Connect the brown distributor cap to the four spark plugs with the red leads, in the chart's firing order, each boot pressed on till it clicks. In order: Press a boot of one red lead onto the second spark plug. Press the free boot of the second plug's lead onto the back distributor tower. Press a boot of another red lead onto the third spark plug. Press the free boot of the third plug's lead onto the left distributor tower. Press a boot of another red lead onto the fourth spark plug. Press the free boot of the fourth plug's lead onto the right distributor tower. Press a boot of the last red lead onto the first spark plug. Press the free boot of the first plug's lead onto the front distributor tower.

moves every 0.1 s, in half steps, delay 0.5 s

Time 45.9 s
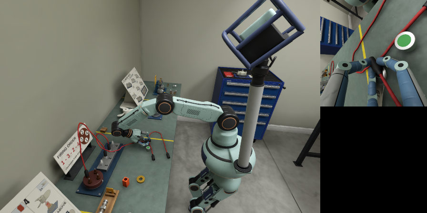C530 R482711492574561528443579478014t500486645i515507646m486503644e509624472

R452464430502510535500m521494489
R452470430502510535500
R449474429500510536500
R449478429500510536500
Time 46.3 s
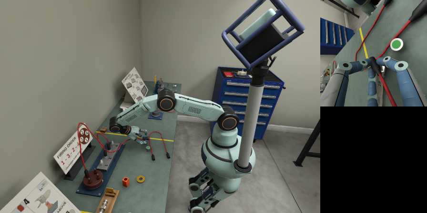C530 R478701486568568527435574480013t500487644i514508645m486503644e511616469

R449480429499510534500
R448482427499512534500
R448482427499512534500
R448484427500512536500t500510495m521495488
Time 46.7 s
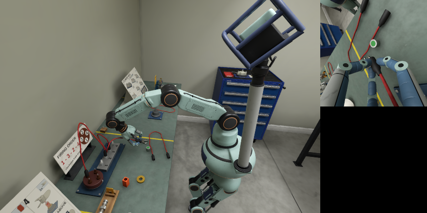C530 R467694471550583525417554486013t500487644i514508645m486503645e515606463

R448486425498512537500
R450486426498512535500
R448488427498512535500
R448488427498512535500
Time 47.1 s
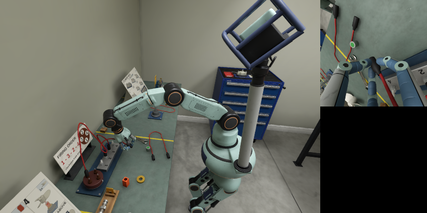C530 R455690455528593522405530494013t500487644i514508645m486503645e518602456

R450490426496512536500
R448490425496512536500
R448492425493512534500i478491487m522496488
R448494425493512534500
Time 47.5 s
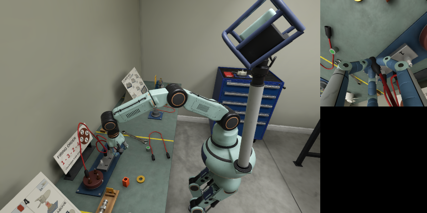C530 R443686438505598520400505503013t500487644i514507645m486503644e520600449

R448498427493512534500
R449502429493510534500
R457510439494508530500
R468518452495504521500
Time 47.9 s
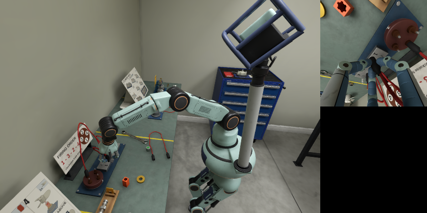C530 R431684422481596518403479512013t500487644i514508645m486503644e521602441

R480514475498502511500t500509496i480489487m523497488
hold
R500500500
hold
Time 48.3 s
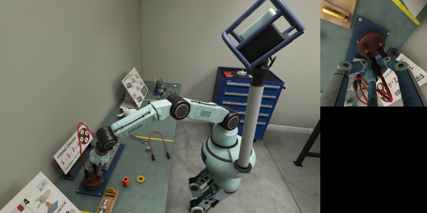C530 R418683404457589516414454524013t500488644i513509645m486503645e521611432

Ri480488487m524498487
R496508501509500495500
R493516505517500490500
R497520503516498490500
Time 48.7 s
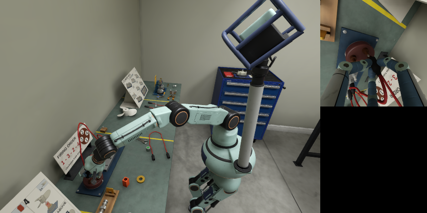C530 R414686399451586515418449526013t500488644i513509645m486503645e520614430

R500516500
R502514499502500499500
R501518502
R500524500
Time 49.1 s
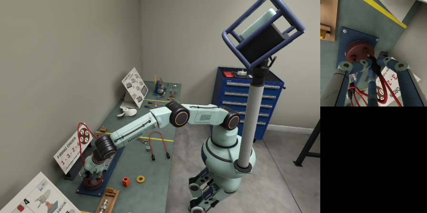C530 R414686399452586517417449525013t500488644i513509645m486504645e520617429

R500526500
R498526501t500508496i480489488m525498487
R496528501
R494532502
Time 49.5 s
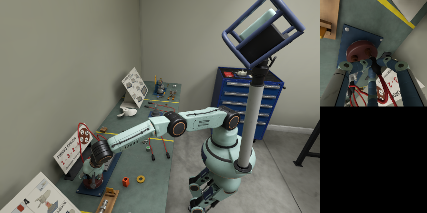C530 R414690400456587523415452521013t500488644i514509645m486504645e518628427

R495540504
R492532503t500509494i481488488m520492488
R492530503
hold
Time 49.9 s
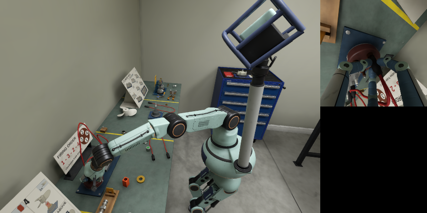C530 R414695400456587523415451521012t500488644i514509645m486504645e518630426

hold
R494514502t500505499i484489491m518493491
R496506501t500502500i493495497m508497497
R498500501t500499500i500501500m500501500
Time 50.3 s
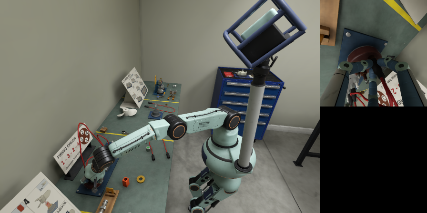C530 R414697400455587523415451521011t500490642i513510645m486506645e517632426

R498498501499502498500t500498500i502502500m498502500
R500494500t500496500i503503500m496503500
R502490499500500500500t500490502i507504500m494506500
R507480495t500485504i507503500m494507500
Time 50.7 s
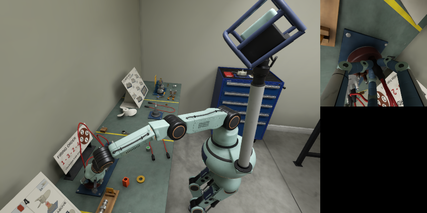C530 R414697400456587523415451521011t500491641i513509645m485504645e517632426

R516470492t500489504i506501501m496506501
R523454487t500494503
R532446489499500498500
R548448508495506491500
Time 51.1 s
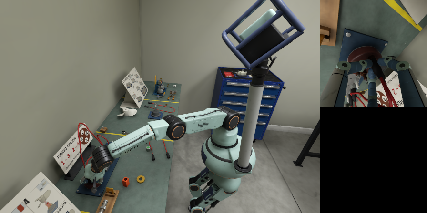C530 R414697400457587523415452522017t500488641i516511646m483506645e517631426

R560456532488512485500
R568472548482516479500t500499500
R568488552479518476500
R568498554478518474500
